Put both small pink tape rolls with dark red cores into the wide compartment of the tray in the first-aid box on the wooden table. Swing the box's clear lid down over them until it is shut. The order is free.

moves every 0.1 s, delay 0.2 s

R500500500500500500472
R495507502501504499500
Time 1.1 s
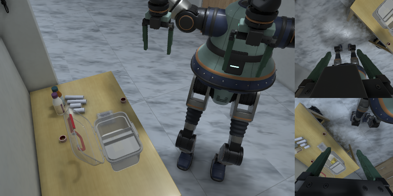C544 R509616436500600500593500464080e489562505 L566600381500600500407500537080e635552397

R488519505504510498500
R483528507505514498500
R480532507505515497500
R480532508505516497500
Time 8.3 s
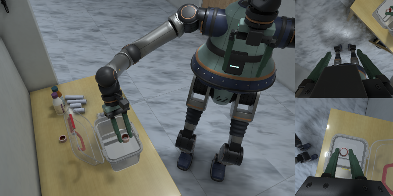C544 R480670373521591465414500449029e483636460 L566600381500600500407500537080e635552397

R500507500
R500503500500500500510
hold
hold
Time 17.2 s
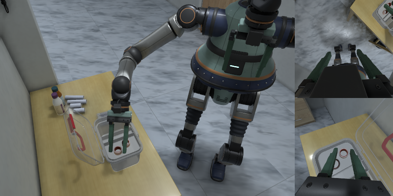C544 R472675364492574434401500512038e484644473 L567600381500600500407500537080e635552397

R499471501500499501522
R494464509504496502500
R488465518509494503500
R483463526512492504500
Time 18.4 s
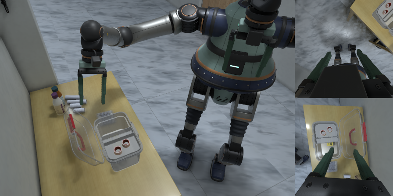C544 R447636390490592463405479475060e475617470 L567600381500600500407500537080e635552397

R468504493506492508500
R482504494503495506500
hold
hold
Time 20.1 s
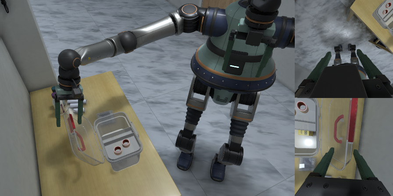C544 R429660382483594471412473462060e480618456 L566600381500600500407500537080e635552397

R511485506500500502500e496506513
R516481507500500504500
R519480509500501506492
R523478511500501507500
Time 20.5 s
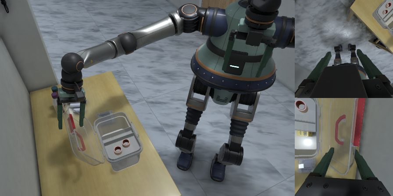C544 R432657383481594470412470462060e478620461 L567600381500600500407500537080e635552397

R526478513500501508500
R529481514500501508500
R529484514500501509500
R529487514499502510500
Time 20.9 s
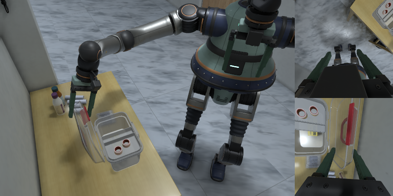C544 R442648387469590470416460464052e475621470 L567600381500600500407500537080e635552397

R530496514499502510500
R532508514500502510500
R532518514500502510500
R529524513499503509500
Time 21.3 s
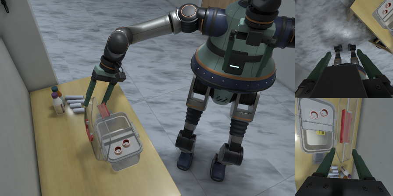C544 R455644393455584470423446467052e474622477 L567600381500600500407500537080e635552397

R525526512499503509500
R520525510500502508500
R517523507500502507500
R513520505499502506500
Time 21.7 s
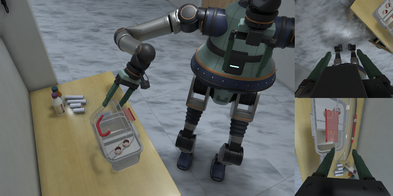C544 R468654399442576471430435470052e475627480 L566600381500600500407500537080e635552397

R510516504499501505500e502505498
R508513504500501504500e500501498
R507509503e500500498
R508506504e500499498
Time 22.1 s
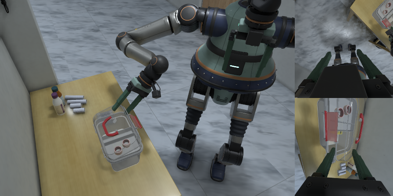C544 R473663401434570472436428473052e476629479 L567600381500600500407500537080e635552397

R509504504e500498498
R509502504e500498498
R508501503e500499498
Re499499499
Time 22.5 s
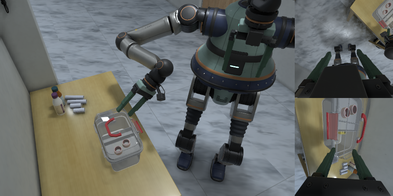C544 R477665403434569472436428473052e476629478 L566600381500600500407500537080e635552397

hold
hold
hold
R506488503500500500528e498491496
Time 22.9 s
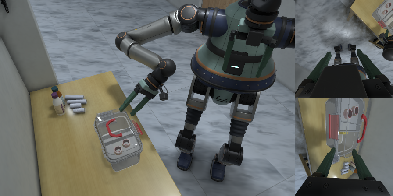C544 R478665403434570472436428472052e476629478 L566600381500600500407500537080e635553397

R512475505e496482492
R515467507e496478489
R516465507e497478487
R513471506501500500500e497473488
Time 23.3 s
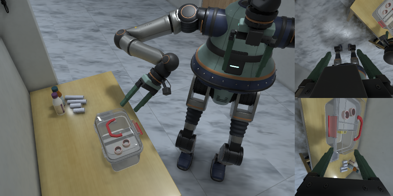C544 R483656405434569471436428473074e475622475 L567600381500600500407500537080e635552397

R510478504e497471491
R504489503e499482496
R501497501
R500500500
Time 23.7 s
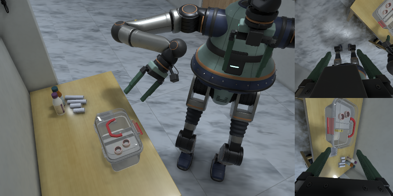C544 R487646407434570472436428472080e474612471 L567600381500600500407500537080e635552397

hold
hold
hold
hold
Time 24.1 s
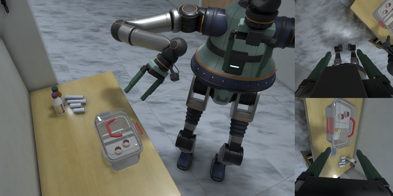C544 R487646407434570472436428472080e474612471 L567600381500600500407500537080e635552397

hold
hold
hold
hold
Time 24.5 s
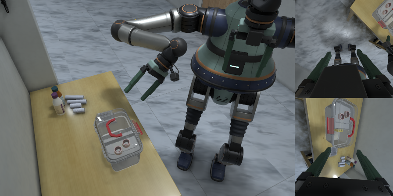C544 R487646407434570472436428472080e474612471 L567600381500600500407500537080e635552397

done
